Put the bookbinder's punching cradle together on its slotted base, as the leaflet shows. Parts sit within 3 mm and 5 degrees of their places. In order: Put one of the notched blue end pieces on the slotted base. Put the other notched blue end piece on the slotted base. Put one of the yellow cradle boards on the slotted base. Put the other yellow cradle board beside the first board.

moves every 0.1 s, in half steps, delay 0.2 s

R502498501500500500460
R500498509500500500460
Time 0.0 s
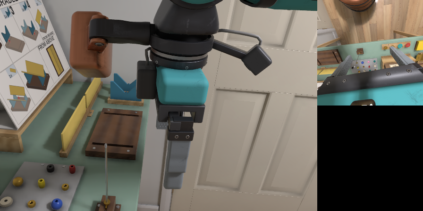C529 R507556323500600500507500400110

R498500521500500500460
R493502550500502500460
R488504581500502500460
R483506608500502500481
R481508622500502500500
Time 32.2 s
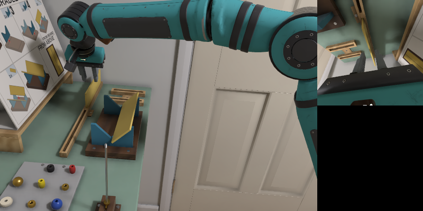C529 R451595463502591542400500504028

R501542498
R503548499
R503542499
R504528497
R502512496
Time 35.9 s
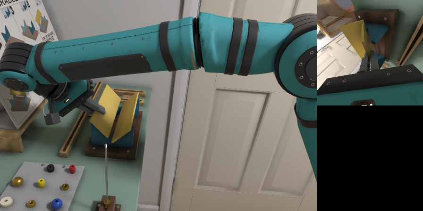C529 R470595409563567540427568503004

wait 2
R503498499
R503502499501500498500
R504506497500500496500
R504508497
R504508497
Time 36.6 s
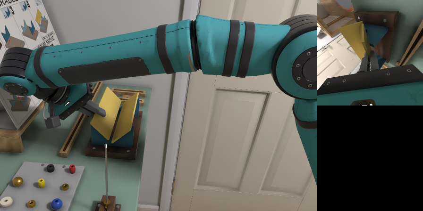C529 R470597409564565540428569503004

hold
hold
R503498499
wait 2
R501498498500500500524
hold
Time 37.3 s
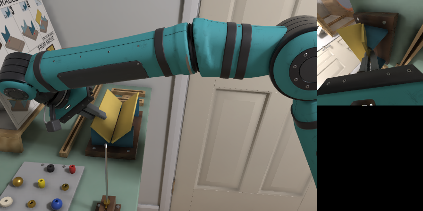C529 R471598409566564540429570503004

hold
R504496497
hold
R496490498501500503500
R485482499500500504500
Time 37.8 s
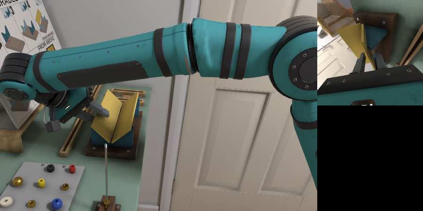C529 R471599409566564540429571503028

R469464500501500512500
R454446502500500518500
R453432501501500525500
R462426501502500532500
R480432499502500535500
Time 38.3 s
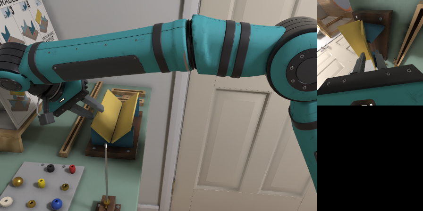C529 R466593409562568540425566503028

R496440498503500533500
R503454499502500528500
R505462498500500522500
R503472499501500516500
R504480497501500512500
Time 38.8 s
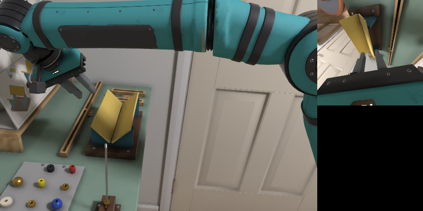C529 R461580409544580541411546504028

hold
hold
R503496499
hold
hold
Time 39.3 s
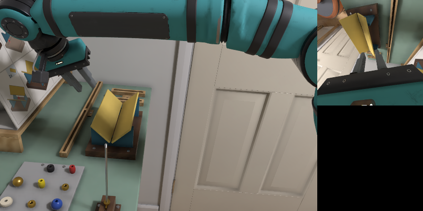C529 R461576409537584540408539504028

hold
hold
hold
hold
hold
